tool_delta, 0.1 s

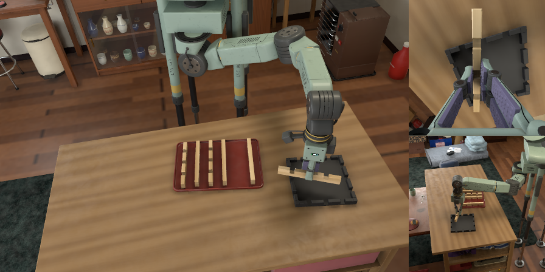R 224 823 634, -1 100 -1, 28 1 96, 11. Base. Camera 906, -6 72 69, 100 8 0

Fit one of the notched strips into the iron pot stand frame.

R467491509501499477489 B500500500
